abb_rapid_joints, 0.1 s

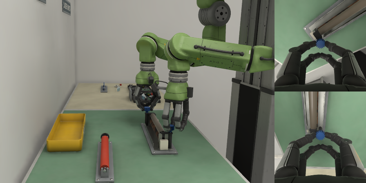R joints -10 -28 13 120 131 132 141, 291 -162 84, 0 0 -100, 100 0 0, 18, tips 19 -16 147, 18 18 146, -18 7 142, -18 -5 142. L joints -26 -51 44 104 139 120 -143, 251 113 84, 0 0 -100, -63 -78 0, 17, tips 19 17 145, 18 -16 146, -18 -5 142, -18 5 142. Torso joints 826. Base. Camera 544 993 377, -18 -96 -19, -98 18 2
T_ROB_R: MoveAbsJ [-9.7,-28.4,12.9,120.3,131.2,132.4,141.2], vmax, fine, tool0;
T_ROB_R: g_MoveTo 17.8;
T_ROB_R: Set_thumb [18.6,-16.2,146.6];
T_ROB_R: Set_index [18.4,17.6,146.4];
T_ROB_R: Set_middle [-18.4,6.5,142.5];
T_ROB_R: Set_ring [-18.4,-5.0,141.9];
T_ROB_L: MoveAbsJ [-26.2,-50.9,43.7,104.0,139.3,119.8,-143.5], vmax, fine, tool0;
T_ROB_L: g_MoveTo 17.3;
T_ROB_L: Set_thumb [18.6,17.1,145.3];
T_ROB_L: Set_index [18.4,-16.1,145.7];
T_ROB_L: Set_middle [-18.4,-4.8,142.3];
T_ROB_L: Set_ring [-18.4,5.4,142.0];
Set_torso [825.7];
Set_base [0.0,0.0,0.0];

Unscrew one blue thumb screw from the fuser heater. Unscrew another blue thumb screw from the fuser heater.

T_ROB_R: MoveAbsJ [-9.9,-28.6,16.0,117.4,131.1,132.5,112.3], vmax, fine, tool0;
T_ROB_R: g_MoveTo 2.2;
T_ROB_R: Set_thumb [18.6,8.8,133.6];
T_ROB_R: Set_index [18.4,-17.3,127.4];
T_ROB_R: Set_middle [-18.4,-15.5,129.5];
T_ROB_R: Set_ring [-18.4,16.0,128.9];
T_ROB_L: MoveAbsJ [-28.5,-48.4,40.1,106.4,138.4,121.5,-113.2], vmax, fine, tool0;
T_ROB_L: g_MoveTo 3.0;
T_ROB_L: Set_thumb [18.6,4.1,140.3];
T_ROB_L: Set_index [18.4,3.9,137.7];
T_ROB_L: Set_middle [-18.4,5.2,137.3];
T_ROB_L: Set_ring [-18.4,-4.6,138.0];
Set_base [-0.1,0.2,0.0];
